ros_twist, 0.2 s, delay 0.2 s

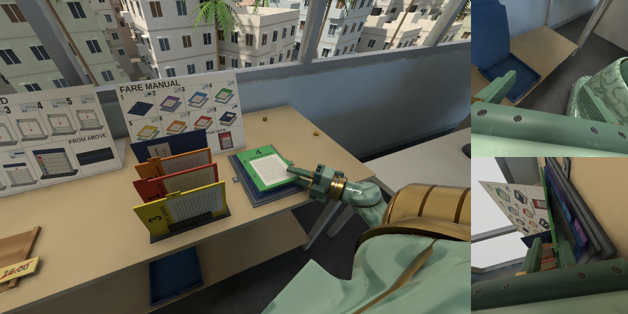R 367 -435 854, 94 32 -14, -13 -5 -99, 26. L 361 246 615, 21 -85 -48, -97 -25 1, 110. Base. Head -37 43. Camera 163 -50 1304, 58 -44 -69, -61 -80 0

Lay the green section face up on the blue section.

right_twist: {linear: {x: -0.021, y: -0.015, z: 0.000}, angular: {x: 0.02, y: -0.01, z: 0.00}}
right_gripper: {position: 0.047}
left_twist: {linear: {x: 0.000, y: 0.000, z: 0.000}, angular: {x: 0.00, y: 0.00, z: 0.00}}
left_gripper: {position: 0.110}
cmd_vel: {linear: {x: 0.000, y: 0.000}, angular: {z: 0.00}}
head: {pan: 0.00, tilt: 0.00}
